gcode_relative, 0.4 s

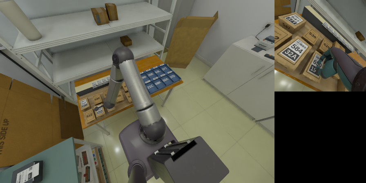R 462 171 828, -1 0 -100, 100 1 -1, 4, tips 16 30 122, 18 55 121, 7 44 72, -10 40 64, -21 39 58. Base. Camera 5 121 1619, 49 -27 -83, -47 -88 0

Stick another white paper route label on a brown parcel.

G91 G1 X0.3 Y-0.1 Z4.4 A-0.1 B-0.3 C0.0 S22.5
M100 (thumb) -3.0 -25.7 8.6
M100 (index) -4.3 31.7 10.9
M100 (middle) 0.0 0.0 3.6
M100 (ring) 0.0 0.2 3.6
M100 (little) -0.1 0.2 3.5
